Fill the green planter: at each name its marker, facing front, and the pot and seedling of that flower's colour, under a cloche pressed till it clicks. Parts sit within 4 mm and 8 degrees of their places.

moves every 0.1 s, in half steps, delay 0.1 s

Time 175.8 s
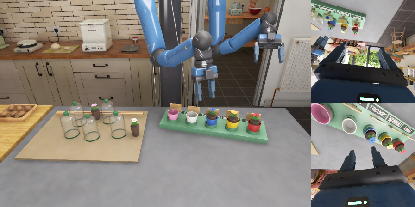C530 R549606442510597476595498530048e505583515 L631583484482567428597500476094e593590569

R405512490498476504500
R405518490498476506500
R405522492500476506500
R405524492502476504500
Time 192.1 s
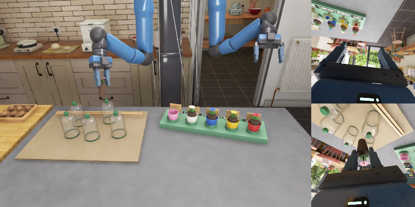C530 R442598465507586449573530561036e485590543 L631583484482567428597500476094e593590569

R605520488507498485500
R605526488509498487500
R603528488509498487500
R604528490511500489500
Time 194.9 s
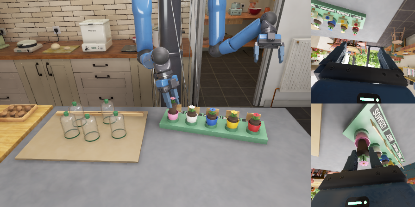C530 R519623456523594474575499566036e484590545 L631583484482567428597500476094e593590569

R500528502
R500520500
R500512500
R500506500
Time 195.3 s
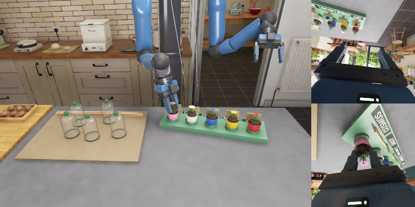C530 R519629456523594474575499566036e484590547 L631583484482567428597500476094e593590569

hold
hold
R500500500500500500513
hold
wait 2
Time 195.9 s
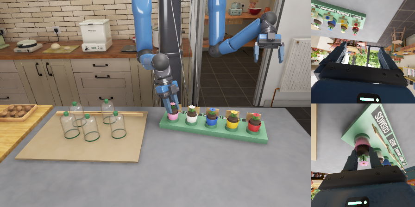C530 R519629456524594474575499566041e484590547 L631583484482567428597500476094e593590569

hold
hold
R500494500
R500484502
R500468500
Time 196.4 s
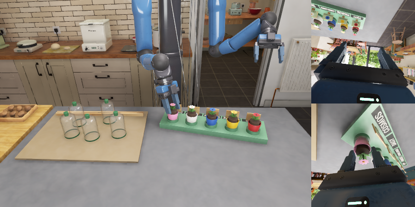C530 R519629456524594474575499566049e484590547 L631583484482567428597500476094e593590569

R500452500
R494436498500502500500
R488428497
R473430492502506502500
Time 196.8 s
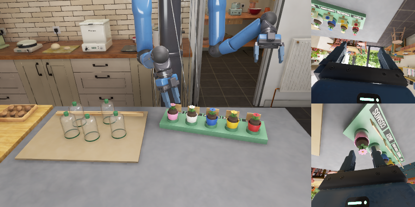C530 R518619456523594474576500565049e484590544 L631583484482567428597500476094e593590569

R457440485502512502487
R440460479502516502500
R424480474502518502500
R413496471502520502500
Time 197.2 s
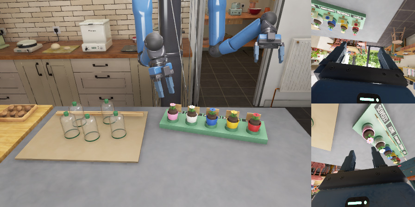C530 R509606453520594473581499559042e486590538 L631583484482567428597500476094e593590569

R407506471504522504500
R405510471504522504500
R407514469504522504500
R407516469504522504500
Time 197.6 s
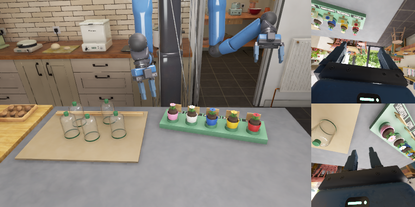C530 R490606447515595473589499546036e484590533 L631583484482567428597500476094e593590569

R407514471502522504500
R409514471502522502500
R416514473504522502500
R432510477502518502500
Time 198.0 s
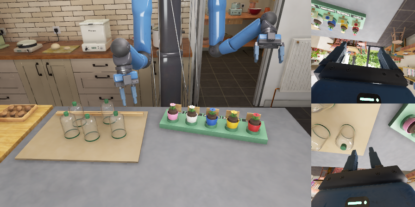C530 R469610440509596473595499530036e481588526 L631583484482567428597500476094e593590569

R447506484502512502500
R465504491502508502500
R481502493500506502500
hold
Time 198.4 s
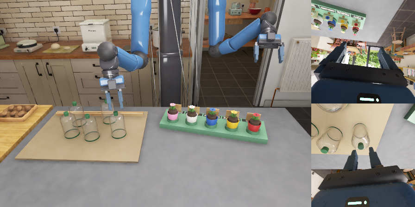C530 R457611436506597475598499520036e477587521 L631583484482567428597500476094e593590569

R498500500
hold
hold
hold
R500508500
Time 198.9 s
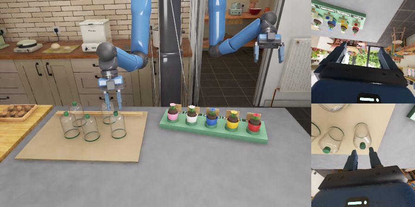C530 R456612436505597475598500519036e477587520 L631583484482567428597500476094e593590569

R500516502
R500524502
R500526502
R500524500
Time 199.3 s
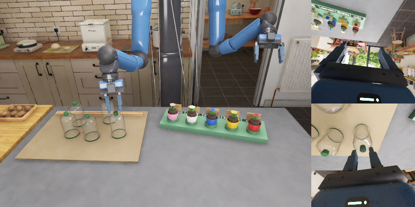C530 R456616436505597475598500519036e477587522 L631583484482567428597500476094e593590569

R500520500500500500473
R500512500
R500506500
hold
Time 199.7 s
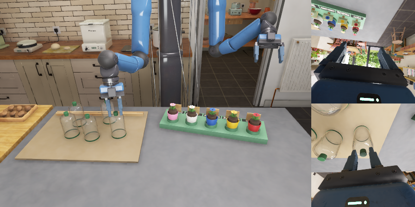C530 R456619436505597475598500519036e478588523 L631583484482567428597500476094e593590569

hold
hold
hold
hold
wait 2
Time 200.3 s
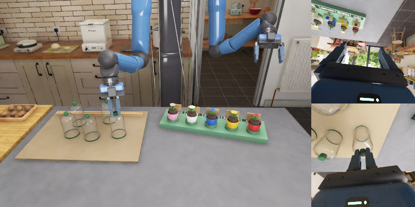C530 R456619436505597474598500519018e478588523 L631583484482567428597500476094e593590569

R500498500
R504490500
R516478499
R532466499
R552458498
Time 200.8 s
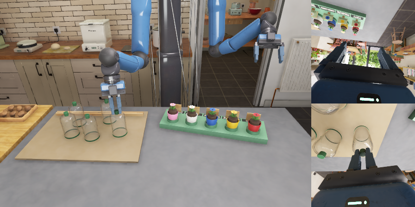C530 R458616436505597475598500519018e478588523 L630583484482567428597500476094e593590569

R570456496
R586462495498500500500
R598468494494500500500
R604470494492500499500
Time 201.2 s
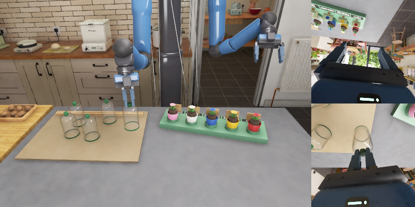C530 R475607435504596473598501519018e481587521 L631583484482567428597500476094e593590569

R604470494490498497500
R606472494488498497500
R606472494490500495500
R606472494492500495500
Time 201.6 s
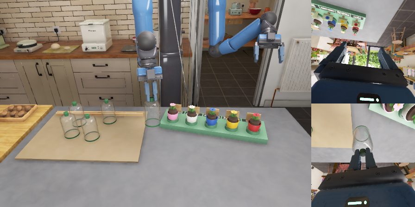C530 R498601434505594466598501519018e487588522 L631583484482567428597500476094e593590569

R604472494494500494500
R604474494
R606474494500498496500
R606474496500498496500
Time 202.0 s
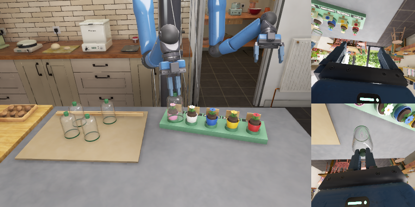C530 R522595432508592462598499519018e493586518 L631583484482567428597500476094e593590569

R604474496502500496500
R606474496502500496500
R606478496502500496500
R606484498
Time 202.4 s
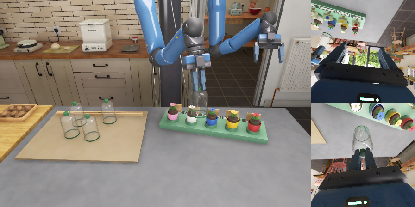C530 R545590431510592463598496519018e504582510 L631583484482567428597500476094e593590569

R606488498504498498500
R606492498506498500500
R606496496506500502500
R606500496506500504500
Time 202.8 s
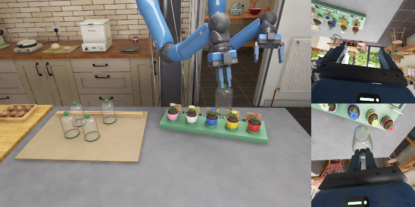C530 R569588431511594467598496519018e517575504 L631583484482567428597500476094e593590569

R604500498506500504500
R600504498506500504500
R590508499506500504500
R574510498506500504500
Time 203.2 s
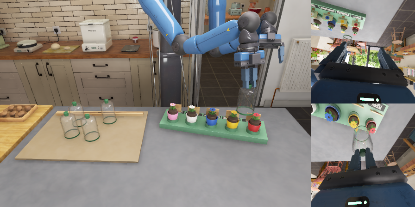C530 R592589430507596471598498518018e531563498 L631583484482567428597500476094e593590569

R556510498504498504500
R534508497502498502500
R516506499
hold
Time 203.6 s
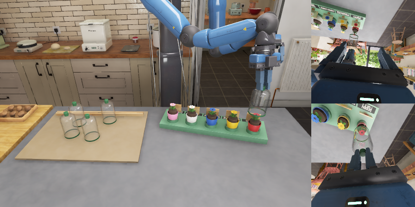C530 R603591430505597474598500519018e541553495 L631583484482567428597500476094e593590569

hold
R498500500
hold
hold
hold
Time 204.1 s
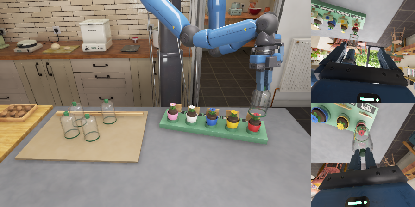C530 R603591430505596474598500519018e541553495 L631583484482567428597500476094e593590569

R500506500
R498516502
R498526504
R500536502
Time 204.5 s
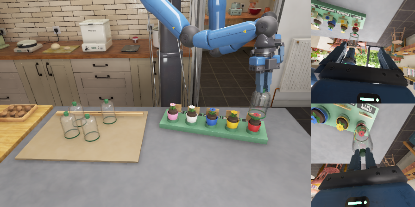C530 R603594430505596474598500519018e540553496 L631583484482567428597500476094e593590569

R500546502
R498550502
R498548500
R500542500
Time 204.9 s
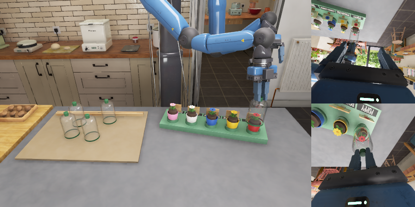C530 R603604430505597474598500519018e539555497 L631583484482567428597500476094e593590569

R500534500
R500526500
R500520500
R500516502
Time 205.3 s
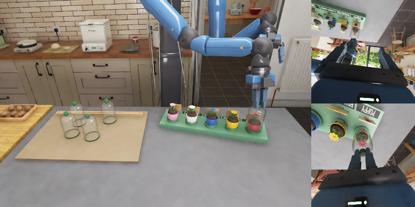C530 R603612430505597474598500519018e539556497 L631583484482567428597500476094e593590569

R500516502
R500512500
R500506500
hold
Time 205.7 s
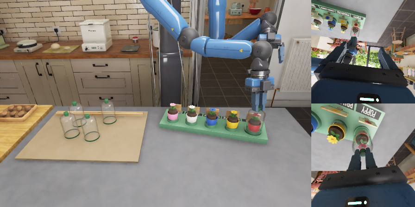C530 R603615430505597474598500519018e539556497 L631583484482567428597500476094e593590569

hold
R496510502502500502500
R492520505504500504500
R487530507506500506500
R483540509509500507500
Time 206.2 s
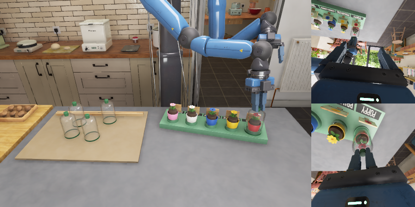C530 R603615430505597475598500519018e539555496 L631582484482567428597500476094e593590569

R483546511509500509500
R483550509
R483552507
R485550507
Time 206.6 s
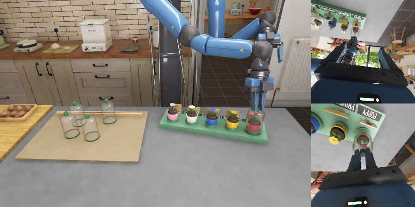C530 R602615431504597476598501519018e540554496 L630582485483567428597500476094e592590570

R488538505504502506500
R492526503502502502500
R498514498500500500500
R502504496498500498500
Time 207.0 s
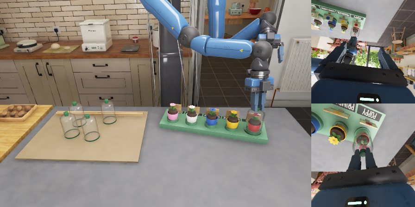C530 R602615431504597476598500519018e540555496 L630582485482567428597500476094e593590569

R502502496
hold
hold
R502498498
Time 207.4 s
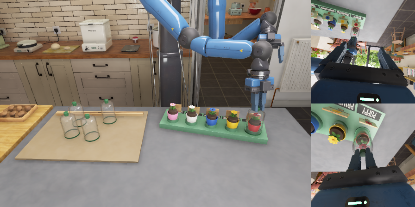C530 R603615430504597476598500519018e539555496 L631582484482567428597500476094e593590569

R502496498498500498500
R502494498
hold
hold
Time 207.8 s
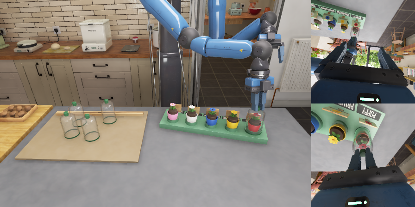C530 R603614430504597476598500519018e539555497 L631582484482567428597500476094e593590569

hold
R496514502500500502500
R492528505502500504500
R487536507504500506500
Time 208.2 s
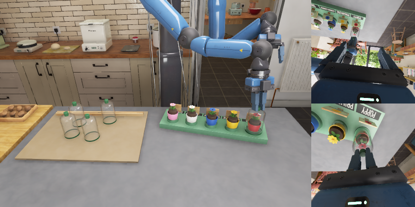C530 R603615430505597475598500519018e539555497 L631582484482567428597500476094e593590569

R481548510509500509500
R479554512
R479560512509500511500
hold
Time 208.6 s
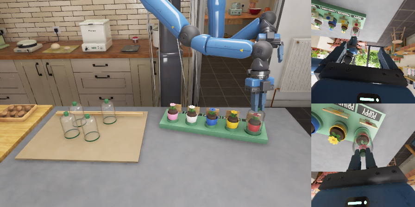C530 R603615431504597476598501519018e540553495 L630582485483567428597500476094e593590570

R481556510507500508500
R486544505504500504500
R492530501500500502500
R498514498498500498500
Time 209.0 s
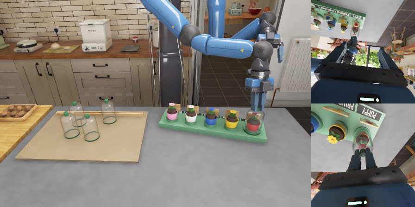C530 R602615431503597477598501519018e540553495 L630582485482567428597500476094e593590569

R502502496496500496500
R502500496
R502500496496502496500
hold
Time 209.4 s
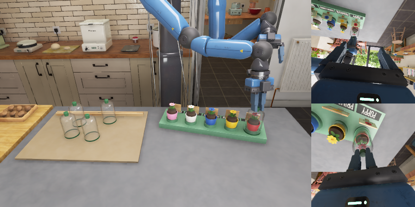C530 R602615431504597477598501519018e540555496 L631583484482567428597500476094e593590569

R502500496
hold
R502498496
R502496496
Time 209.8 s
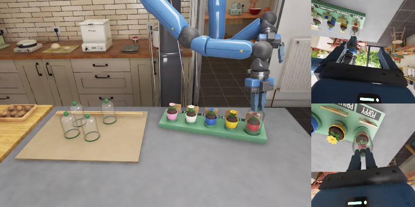C530 R602615431504597476598501519018e539555496 L631582484482567428597500476094e593590569

R504494496496500496500
hold
R504494496
hold
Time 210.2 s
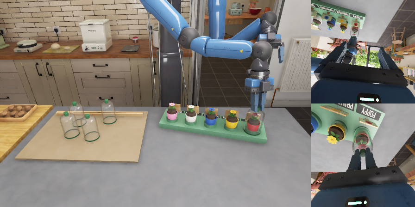C530 R602615431504597476598501519018e539555497 L631582484482567428597500476094e593590569

hold
hold
hold
hold
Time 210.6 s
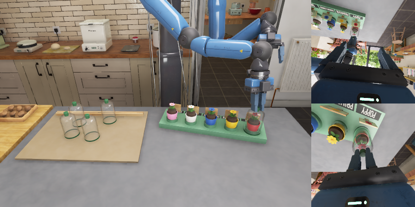C530 R602615431504597476598501519018e539555496 L631582484482567428597500476094e593590569

hold
hold
hold
hold
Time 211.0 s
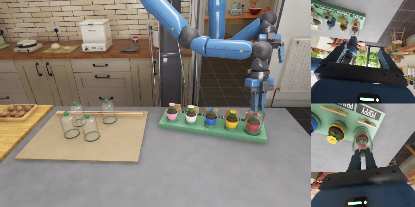C530 R602615430504597476598501519018e539555496 L631582484482567428597500476094e593590569

hold
hold
hold
hold
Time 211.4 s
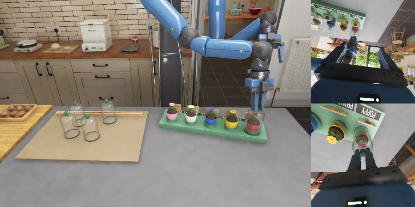C530 R602615430504597476598501519018e539555497 L631582484482567428597500476094e593590569

hold
hold
hold
hold
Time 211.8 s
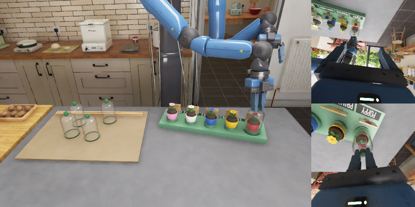C530 R602615430504597476598500519018e539555497 L631583484482567428597500476094e593590569

hold
hold
hold
hold
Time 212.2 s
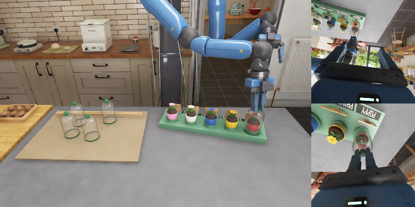C530 R602615430504597476598500519018e539555497 L631583484482567428597500476094e593590569

hold
hold
hold
hold
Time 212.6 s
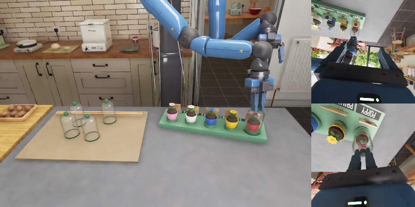C530 R602615430504597476598500519018e539555497 L631583484482567428597500476094e593590569

hold
hold
hold
hold
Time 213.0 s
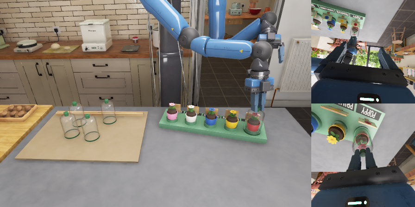C530 R602615430504597476598500519018e539555497 L631583484482567428597500476094e593590569

hold
hold
hold
R504494496496500498515
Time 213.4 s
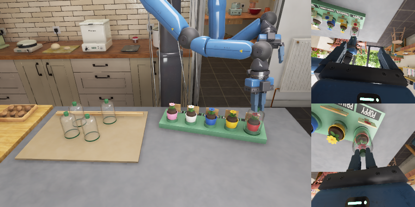C530 R602615430504597476598500519018e539555497 L631583484482567428597500476094e593590569

hold
hold
hold
R500500500498500498500
